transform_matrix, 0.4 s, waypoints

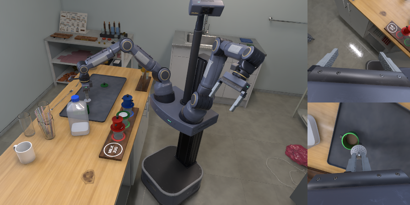R 565 -386 126, -1 0 -100, -30 -95 0, 13. L 274 458 470, 56 -4 -83, -8 -100 0, 110. Base. Camera 1010 888 992, -52 -63 -57, -80 60 6
right matrix: 0.954 -0.300 -0.009 0.565 -0.300 -0.954 0.000 -0.386 -0.009 0.003 -1.000 0.126; gripper: 0.013
left matrix: 0.826 -0.081 0.557 0.274 -0.069 -0.997 -0.042 0.458 0.559 -0.004 -0.829 0.470; gripper: 0.110
base: 0.000 0.000 0.000

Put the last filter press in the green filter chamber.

right matrix: 0.954 -0.300 -0.005 0.598 -0.300 -0.954 0.000 -0.369 -0.004 0.001 -1.000 0.135; gripper: 0.010
left matrix: 0.827 -0.081 0.557 0.274 -0.069 -0.997 -0.043 0.458 0.559 -0.003 -0.829 0.470
